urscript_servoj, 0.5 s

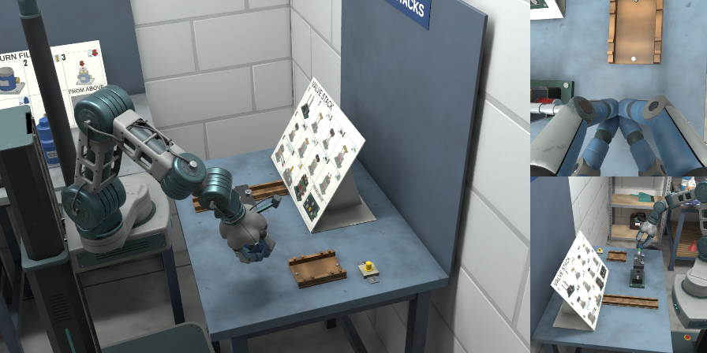R joints 116 -67 14 116 -32 39 112, 333 -328 104, 39 18 -90, -67 -62 -41, 4, tips 0 -11 160, 11 0 159, 0 12 159, -11 0 160. Torso joints 590. Base. Camera 3 -1466 1080, 25 80 -54, 94 -33 -5
servoj([2.0307, -1.1685, 0.2376, 2.0242, -0.5532, 0.6734, 1.9598])
rq_move(248)
set_thumb([0.000, -0.011, 0.160])
set_index([0.011, 0.000, 0.159])
set_middle([0.000, 0.012, 0.159])
set_ring([-0.011, 0.000, 0.160])
set_torso([0.590])
set_base([0.000, 0.000, 0.0000])

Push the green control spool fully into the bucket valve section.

servoj([2.0192, -1.2496, 0.1569, 2.1343, -0.5078, 0.6159, 2.0038])
rq_move(255)
set_thumb([0.000, 0.002, 0.154])
set_index([-0.004, 0.000, 0.151])
set_middle([0.000, -0.003, 0.151])
set_ring([0.006, 0.000, 0.151])
set_base([0.000, 0.000, -0.0006])
